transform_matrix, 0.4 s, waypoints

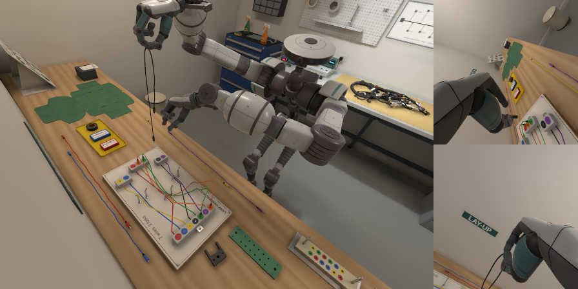R 864 -244 563, 42 0 -91, 91 1 42, 0, tips 24 51 134, 28 65 135, 9 56 79. L 802 -252 232, 60 -10 -79, 0 99 -12, 10, tips 21 -37 153, 23 -79 155, 9 -54 93. Base. Camera 1207 352 777, -59 -45 -67, -68 72 11
right matrix: -0.006 0.906 0.423 0.864 1.000 0.009 -0.003 -0.244 -0.006 0.423 -0.906 0.563; gripper: 0.000; thumb: 0.024 0.051 0.134; index: 0.028 0.065 0.135; middle: 0.009 0.056 0.079
left matrix: -0.801 -0.002 0.599 0.802 -0.075 0.992 -0.097 -0.252 -0.594 -0.123 -0.795 0.232; gripper: 0.010; thumb: 0.021 -0.037 0.153; index: 0.023 -0.079 0.155; middle: 0.009 -0.054 0.093
base: 0.000 0.000 0.000

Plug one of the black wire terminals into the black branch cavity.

right matrix: 0.002 0.909 0.416 0.864 1.000 -0.001 -0.004 -0.244 -0.003 0.416 -0.909 0.563; thumb: 0.028 0.072 0.119; index: 0.032 0.046 0.122; middle: 0.009 0.056 0.078
left matrix: -0.806 -0.004 0.592 0.802 -0.077 0.992 -0.097 -0.253 -0.587 -0.123 -0.800 0.233; gripper: 0.009; thumb: 0.021 -0.037 0.154
